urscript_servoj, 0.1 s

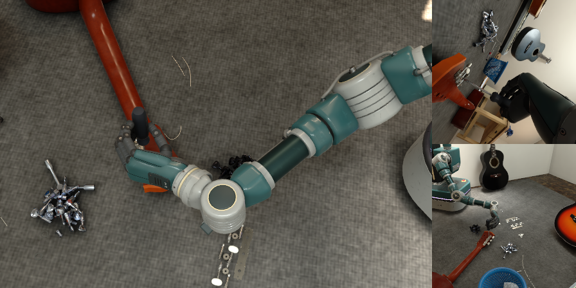R joints 37 22 -22 54 129 79 -171, 603 -492 163, -39 -90 -20, 92 -39 -3, 19, tips 5 28 123, 21 61 125, 4 63 126, -12 63 123, -27 63 109. Torso joints 9. Camera 823 -87 1004, -34 -33 -88, -80 60 8
servoj([0.6391, 0.3868, -0.3845, 0.9387, 2.2587, 1.3707, -2.9888])
rq_move(205)
set_thumb([0.005, 0.028, 0.123])
set_index([0.021, 0.061, 0.125])
set_middle([0.004, 0.063, 0.126])
set_ring([-0.012, 0.063, 0.123])
set_little([-0.027, 0.063, 0.109])
set_torso([0.009])

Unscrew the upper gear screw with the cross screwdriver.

servoj([0.8228, 0.2938, -0.3771, 0.6074, 2.2104, 1.4364, -2.9044])
rq_move(245)
set_thumb([0.009, 0.050, 0.116])
set_index([0.021, 0.050, 0.121])
set_middle([0.004, 0.055, 0.123])
set_ring([-0.012, 0.059, 0.122])
